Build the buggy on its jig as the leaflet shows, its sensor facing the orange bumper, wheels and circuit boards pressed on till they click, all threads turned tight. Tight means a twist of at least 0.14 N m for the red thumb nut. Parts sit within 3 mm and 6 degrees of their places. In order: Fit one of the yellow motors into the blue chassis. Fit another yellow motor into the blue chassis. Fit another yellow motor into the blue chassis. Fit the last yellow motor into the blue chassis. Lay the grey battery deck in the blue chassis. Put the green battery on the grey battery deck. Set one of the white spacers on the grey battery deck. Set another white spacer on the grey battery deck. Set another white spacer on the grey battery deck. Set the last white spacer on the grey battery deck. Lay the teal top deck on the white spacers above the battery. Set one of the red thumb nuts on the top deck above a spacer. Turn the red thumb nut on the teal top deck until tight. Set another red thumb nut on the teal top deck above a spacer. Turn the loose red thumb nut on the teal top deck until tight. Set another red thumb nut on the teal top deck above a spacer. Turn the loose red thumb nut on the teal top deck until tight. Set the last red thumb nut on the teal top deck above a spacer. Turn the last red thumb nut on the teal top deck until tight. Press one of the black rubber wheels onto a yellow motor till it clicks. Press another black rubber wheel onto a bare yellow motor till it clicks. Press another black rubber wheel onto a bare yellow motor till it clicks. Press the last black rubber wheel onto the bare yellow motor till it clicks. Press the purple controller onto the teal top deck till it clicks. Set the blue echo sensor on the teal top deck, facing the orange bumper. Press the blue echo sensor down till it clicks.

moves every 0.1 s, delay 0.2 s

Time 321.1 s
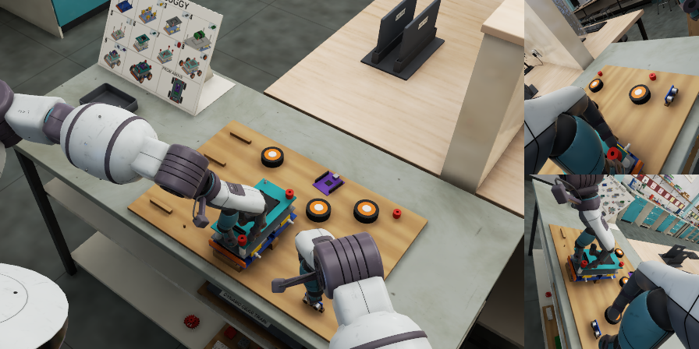C547 R517735396500600499489501599013t521534653i523581655m508554593e545717266 L485761443497600498408496460010t522466654i524425655m509444587e356706482

Lt498488498i502512497
Lt498488497i502512496
Lt497487497i503512496
Lt496487497i504513496
Lt496486497i505513496
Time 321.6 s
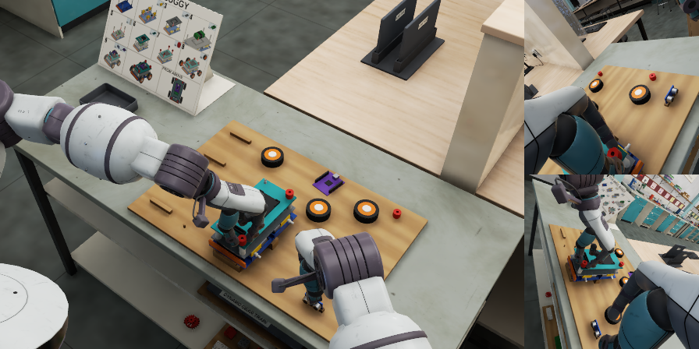C547 R517735396500600499489501599013t521534653i523581655m508554593e545717266 L485761443497600498408497461006t521463654i525429656m509444587e356706482

Lt497485498i504514496
Lt498484498i503514496
Lt500484498i501514496
Li499514496
